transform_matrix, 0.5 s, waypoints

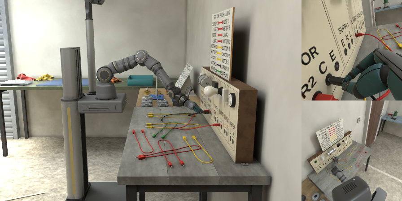R 645 -283 77, 84 -9 -53, -10 -99 0, 0, tips 11 32 103, 14 44 105, 5 38 53. Base. Camera 356 -1961 499, 0 98 -21, 100 0 0
matrix: 0.529 -0.102 0.843 0.645 -0.054 -0.995 -0.087 -0.283 0.847 0.001 -0.532 0.077; gripper: 0.000; thumb: 0.011 0.032 0.103; index: 0.014 0.044 0.105; middle: 0.005 0.038 0.053
base: 0.000 0.000 0.000

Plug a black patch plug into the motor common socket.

matrix: 0.525 -0.086 0.847 0.660 -0.046 -0.996 -0.073 -0.280 0.850 -0.001 -0.527 0.074; thumb: 0.015 0.053 0.094; index: 0.018 0.022 0.094; middle: 0.005 0.038 0.052
